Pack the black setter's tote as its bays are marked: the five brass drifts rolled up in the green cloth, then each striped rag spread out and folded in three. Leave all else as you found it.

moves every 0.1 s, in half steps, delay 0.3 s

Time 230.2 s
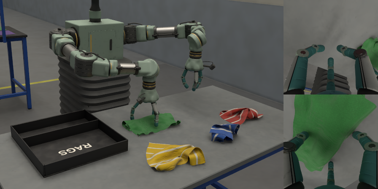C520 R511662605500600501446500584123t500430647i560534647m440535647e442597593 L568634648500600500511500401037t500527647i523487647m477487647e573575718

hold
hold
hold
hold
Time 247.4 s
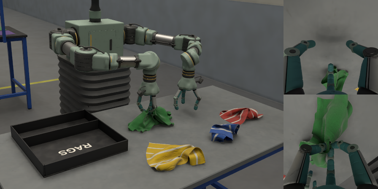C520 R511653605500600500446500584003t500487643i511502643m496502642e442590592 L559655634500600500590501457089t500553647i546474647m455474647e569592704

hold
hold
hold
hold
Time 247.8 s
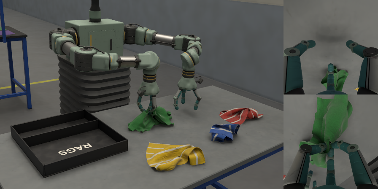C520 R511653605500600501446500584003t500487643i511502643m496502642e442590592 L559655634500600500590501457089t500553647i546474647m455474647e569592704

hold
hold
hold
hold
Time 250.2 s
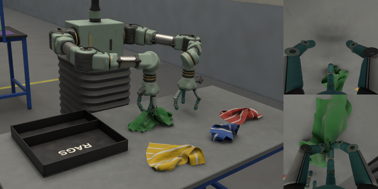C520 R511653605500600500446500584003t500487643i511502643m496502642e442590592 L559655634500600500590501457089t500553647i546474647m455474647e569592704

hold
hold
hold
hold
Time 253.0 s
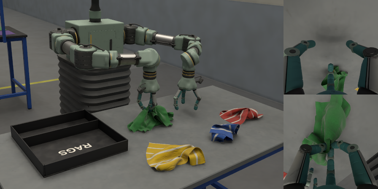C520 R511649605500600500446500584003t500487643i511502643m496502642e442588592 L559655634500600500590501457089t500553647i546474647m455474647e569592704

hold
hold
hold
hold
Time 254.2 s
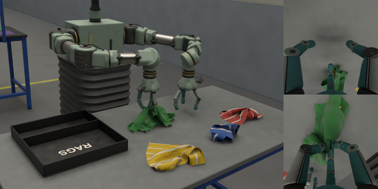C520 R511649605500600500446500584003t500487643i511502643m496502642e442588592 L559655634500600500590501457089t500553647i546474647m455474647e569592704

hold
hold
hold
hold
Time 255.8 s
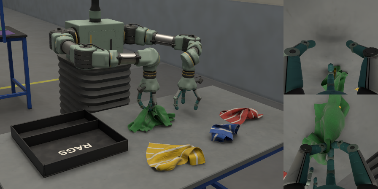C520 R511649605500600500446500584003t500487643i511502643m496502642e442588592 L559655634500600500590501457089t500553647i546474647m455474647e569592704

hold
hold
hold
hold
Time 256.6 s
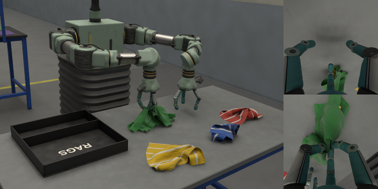C520 R511649605500600500446500584003t500487643i511502643m496502642e442588592 L559655634500600500590501457089t500553647i546474647m455474647e569592704

hold
hold
hold
hold
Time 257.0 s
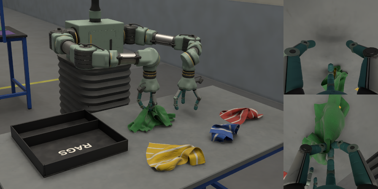C520 R511649605500600500446500584003t500487643i511502643m496502642e442588592 L559655634500600500590501457089t500553647i546474647m455474647e569592704

hold
hold
hold
hold
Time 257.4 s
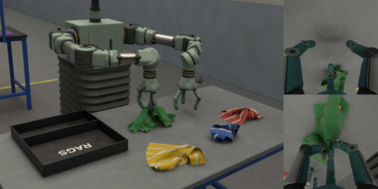C520 R511649605500600500446500584003t500487643i511502643m496502642e442588592 L559655634500600500590501457089t500553647i546474647m455474647e569592704

hold
hold
hold
hold
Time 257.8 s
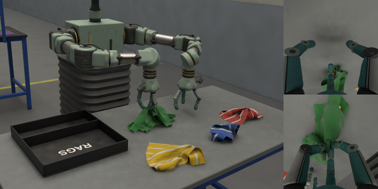C520 R511649605500600500446500584003t500487643i511502643m496502642e442588592 L559655634500600500590501457089t500553647i546474647m455474647e569592704

hold
hold
hold
hold
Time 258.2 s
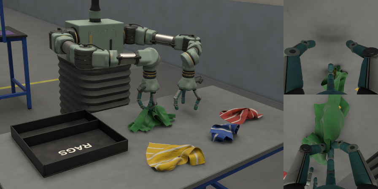C520 R511649605500600500446500584003t500487643i511502643m496502642e442588592 L559655634500600500590501457089t500553647i546474647m455474647e569592704

hold
hold
hold
hold
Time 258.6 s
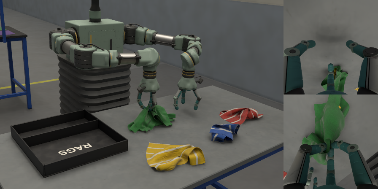C520 R511649605500600500446500584003t500487643i511502643m496502642e442588592 L559655634500600500590501457089t500553647i546474647m455474647e569592704

hold
hold
hold
hold
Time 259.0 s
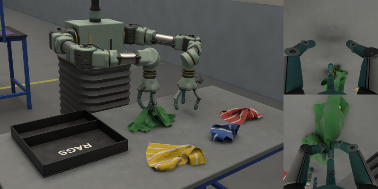C520 R511649605500600500446500584003t500487643i511502643m496502642e442588592 L559655634500600500590501457089t500553647i546474647m455474647e569592704

hold
hold
L494496498498500503500t500501500i501499500m499499500
L492496497494500506500t500503500i503498500m497498500
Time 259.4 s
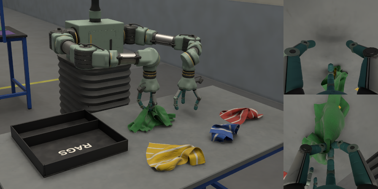C520 R511649605500600500446500584003t500487643i511502643m496502642e442588592 L559655634500600500590501457089t500553647i546474647m455474647e569592704

L487498494489500514500
L482498491483500522500t500504500i504498500m496498500
L479500489479500529500t500504500i503498500m497498500
L477500485477500532500t500504500i503498500m496498500
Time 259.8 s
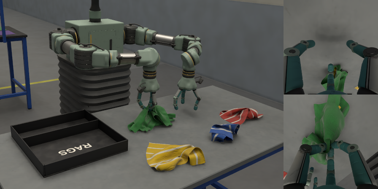C520 R511649605500600501446500584003t500487643i511502643m496502642e442588592 L558655634496600498590502456094t500555647i548472647m453473647e570593705

L477500485474500533500t500504500i504498500m496498500
L477498485474498533500
L477498485475498531500t500504500i504498500m496498500
L478498486476498530500
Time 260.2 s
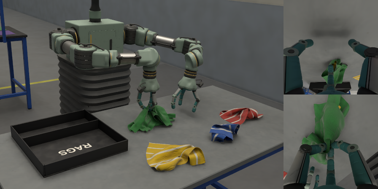C520 R511649605500600500446500584003t500487643i511502643m496502642e442588592 L555655631482598487589511456101t500559647i551471647m449471647e570597709

L482498488482500524500t500503500i503498500m497498500
L485498493486500517500
L491498496
hold
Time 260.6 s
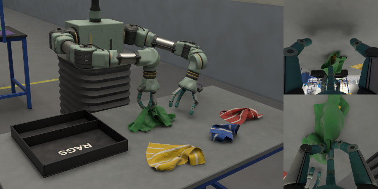C520 R511649605500600500446500584003t500487643i511502643m496502642e442588592 L551655628465590474587520454110t500563647i554469647m445469647e571604714

L496496499499500502500
L497496501
hold
hold
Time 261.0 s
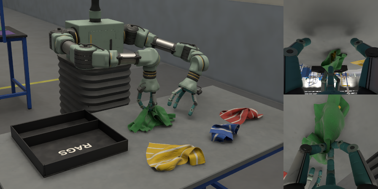C520 R511649605500600500446500584003t500487643i511502643m496502642e442588592 L550655628460587470585523453113t500564647i556468647m444468647e570607716

hold
hold
hold
hold
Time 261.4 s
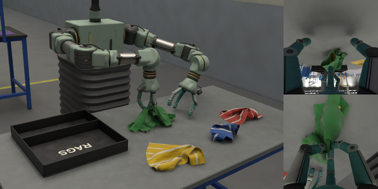C520 R511649605500600500446500584003t500487643i511502643m496502642e442588592 L550655627460587470585523453113t500564647i556468647m444468647e570607716

hold
hold
hold
hold
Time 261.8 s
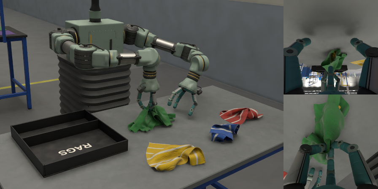C520 R511649605500600500446500584003t500487643i511502643m496502642e442588592 L550655627460587470585523453113t500564647i556468647m444468647e570607716

hold
hold
hold
hold
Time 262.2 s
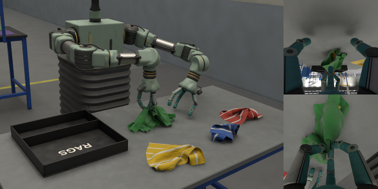C520 R511649605500600500446500584003t500487643i511502643m496502642e442588592 L550655627460587470585523453113t500564647i556468647m444468647e570607716

hold
hold
hold
hold
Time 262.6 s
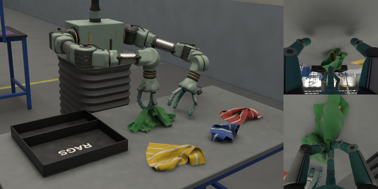C520 R511649605500600500446500584003t500487643i511502643m496502642e442588592 L550655627460587470585523453113t500564647i556468647m444468647e570607716

hold
hold
hold
hold
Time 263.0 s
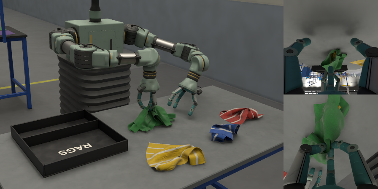C520 R511649605500600500446500584003t500487643i511502643m496502642e442588592 L550655627460587470585523453113t500564647i556468647m444468647e570607716

hold
hold
hold
hold
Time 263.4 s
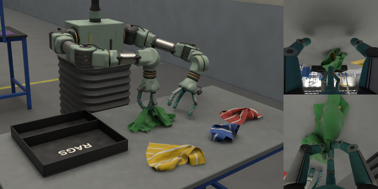C520 R511649605500600500446500584003t500487643i511502643m496502642e442588592 L550655627460587470585523453113t500564647i556468647m444468647e570607716

hold
hold
hold
hold
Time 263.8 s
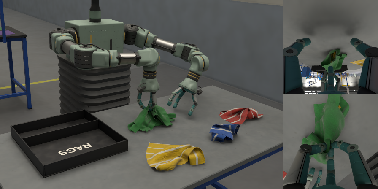C520 R511649605500600500446500584003t500487643i511502643m496502642e442588592 L550655627460587470585523453113t500564647i556468647m444468647e570607716

hold
hold
hold
hold
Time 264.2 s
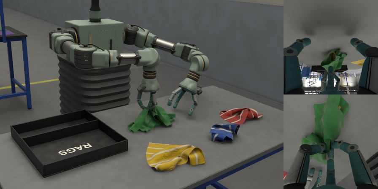C520 R511649605500600500446500584003t500487643i511502643m496502642e442588592 L550655627460587470585523453113t500564647i556468647m444468647e570607716

hold
hold
hold
hold
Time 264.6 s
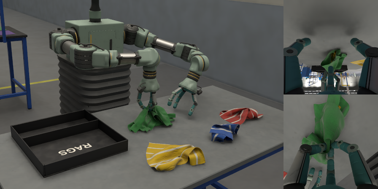C520 R511649605500600500446500584003t500487643i511502643m496502642e442588592 L550655627460587470585523453113t500564647i556468647m444468647e570607716

hold
hold
hold
hold
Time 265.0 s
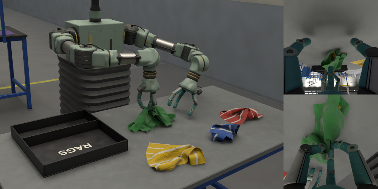C520 R511649605500600500446500584003t500487643i511502643m496502642e442588592 L550655627460587470585523453113t500564647i556468647m444468647e570607716

hold
hold
hold
hold
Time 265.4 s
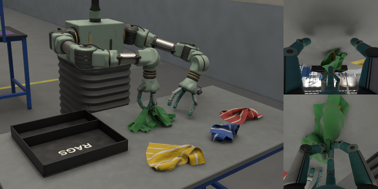C520 R511649605500600500446500584003t500487643i511502643m496502642e442588592 L550655627460587470585523453113t500564647i556468647m444468647e570607716

hold
hold
hold
hold
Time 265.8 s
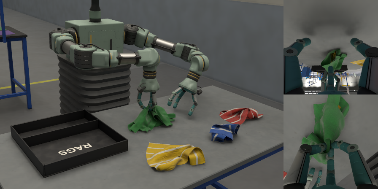C520 R511649605500600500446500584003t500487643i511502643m496502642e442588592 L550655627460587470585523453113t500564647i556468647m444468647e570607716

hold
hold
hold
hold
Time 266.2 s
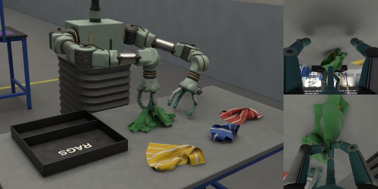C520 R511649605500600500446500584003t500487643i511502643m496502642e442588592 L550655627460587470585523453113t500564647i556468647m444468647e570607716

hold
hold
hold
hold
hold
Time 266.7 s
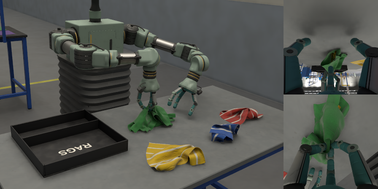C520 R511649605500600500446500584003t500487643i511502643m496502642e442588592 L550655627460587470585523453113t500564647i556468647m444468647e570607716

hold
hold
hold
R498496499
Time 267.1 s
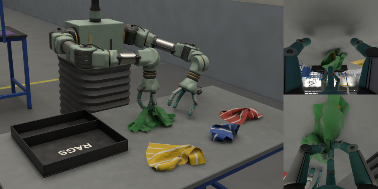C520 R511649605500600500446500584003t500487643i511502643m496502642e442588592 L550655627460587470585523453113t500564647i556468647m444468647e570607716

R501498496
R505500489
R508502484 L496498502
R510504480
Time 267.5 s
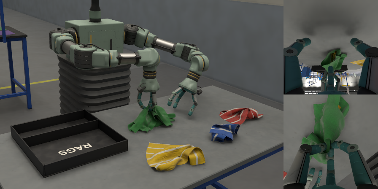C520 R511649605500600500446500584003t500487643i511502643m496502642e442588592 L550655627460587470585523453113t500564647i556468647m444468647e570607716

R512504477
R514504478
R514504478
R513506480498500499500
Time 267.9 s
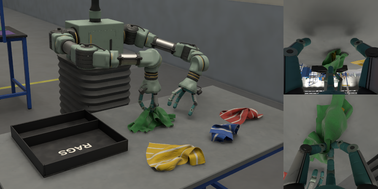C520 R513650602500600501446499584003t500487643i511502643m496502642e443588593 L550655628460587470585523453113t500564647i556468647m444468647e570607716

R511508479
R510510480
R510510480
R509512482
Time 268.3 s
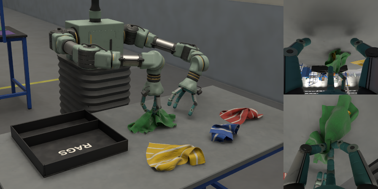C520 R516651599500600500446500584003t500487643i511502643m496502642e445588594 L550655628460587470585523453113t500564647i556468647m444468647e570607716

R508512484
R510512485
R509512487 Lt500499500
R507510485
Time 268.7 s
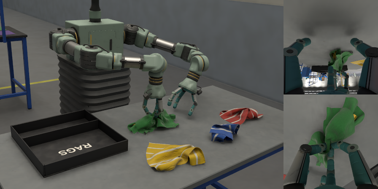C520 R518653595500600500446500584003t500487643i511502643m496502642e447589596 L550655628460587470585523453113t500564647i556468647m444468647e570607716

R505508489 Lt500498500i498501500m502501500
R503504492 L500496500t500495500i496503500m504503500
Rt500516491i476490483m521488483 Lt500498500i498501500m502501500
Rt500514493i478492486m519489486 L501496498t500497500i496502500m504502500
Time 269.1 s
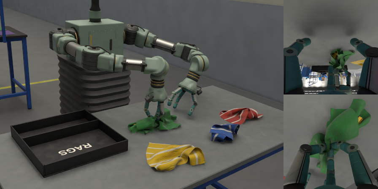C520 R520655593500600500446500584003t500487643i511502643m496502642e449590597 L550655628460587470585523453112t500563647i556468647m444468647e570607716

Rt500513493i479492487m518490487 Lt500492500i488506500m512507500
Rt500509496i484495492m512493492 L501496498t500501500i498501500m502501500
Rt500499500i497502499m497501500 Lt500494500i492505500m509505500
R498496499t500493503i505507503m487507504 L501496498t500502499i504498499m496498499
